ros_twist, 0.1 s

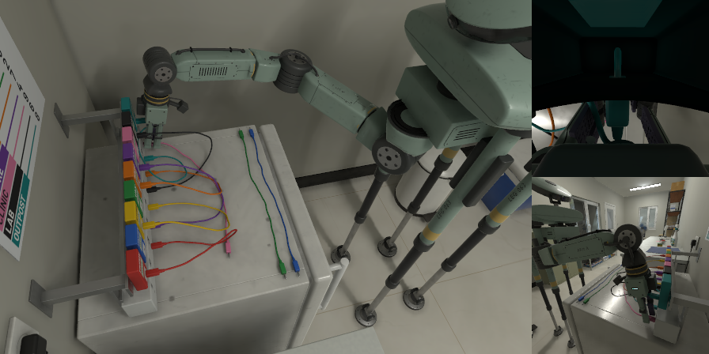R 851 -265 48, 26 0 -97, -1 -100 0, 22. Base. Camera 761 526 821, -20 -59 -78, -96 26 5

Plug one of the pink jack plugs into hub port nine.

twist: {linear: {x: -0.025, y: 0.001, z: 0.006}, angular: {x: 0.00, y: 0.00, z: 0.00}}
gripper: {position: 0.022}
cmd_vel: {linear: {x: 0.000, y: 0.000}, angular: {z: 0.00}}
